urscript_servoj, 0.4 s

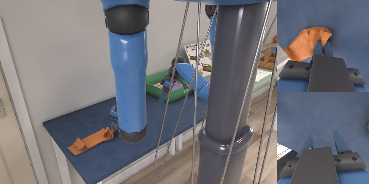R joints 12 -17 128 16 -96 -43, 384 -216 945, 31 22 -93, 58 -81 0, 60. L joints -33 -2 95 -23 -88 -13, 435 93 844, 29 28 -92, -65 -64 -40, 10. Torso joints 766. Base. Camera -395 552 1477, 72 -56 -41, -62 -78 -4
servoj([0.2055, -0.2897, 2.2276, 0.2816, -1.6668, -0.7575]) # right
rq_move(93) # right
servoj([-0.5675, -0.0291, 1.6575, -0.4015, -1.5341, -0.2307]) # left
rq_move(228) # left
set_torso([0.766])
set_base([0.000, 0.000, 0.0000])

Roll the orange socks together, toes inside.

servoj([0.2051, -0.2899, 2.2287, 0.2814, -1.6674, -0.7570]) # right
servoj([-0.2706, 0.0544, 1.7690, 0.0133, -1.8105, -0.3462]) # left
rq_move(240) # left
